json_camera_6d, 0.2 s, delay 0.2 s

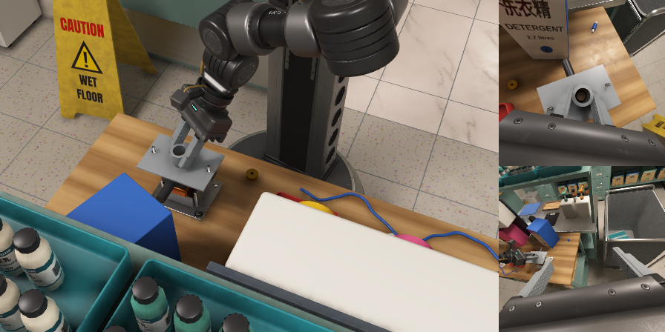R -449 -440 1035, -10 99 -3, -99 -10 10, 110. L -128 -22 1093, -46 75 47, -54 -66 52, 33. Camera 972, -1 -61 -79
{"right": {"position": [-0.449, -0.440, 1.035], "rotation": [-0.091, -0.044, -0.995, -0.991, -0.099, 0.095], "gripper": 0.110}, "left": {"position": [-0.128, -0.022, 1.093], "rotation": [-0.702, 0.008, -0.712, -0.540, -0.658, 0.525], "gripper": 0.033}}

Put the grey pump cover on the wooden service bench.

{"right": {"position": [-0.449, -0.440, 1.035], "rotation": [-0.093, -0.044, -0.995, -0.990, -0.101, 0.097], "gripper": 0.110}, "left": {"position": [-0.128, -0.037, 1.074], "rotation": [-0.702, 0.008, -0.712, -0.539, -0.659, 0.525], "gripper": 0.023}}
